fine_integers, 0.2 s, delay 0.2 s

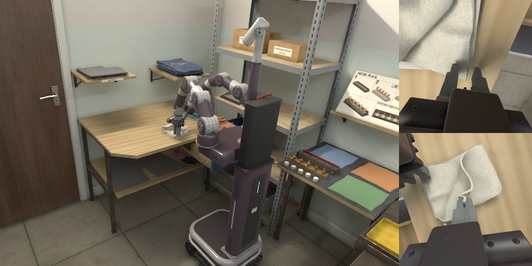R 588 -18 892, 16 46 -87, 98 -16 10, 3. L 506 86 835, 5 -1 -100, -100 0 -5, 28. Base. Camera -1019 1169 1744, 69 -58 -43, -62 -78 6
58805,-1819,89150,-21284,-18527,-6397,266,50650,8637,83505,-21983,22025,-572,2754,0,0,0

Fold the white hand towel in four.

58819,-1807,89142,-21291,-18510,-6396,125,50034,9874,85135,-21958,21994,-643,3508,3,-1,-2
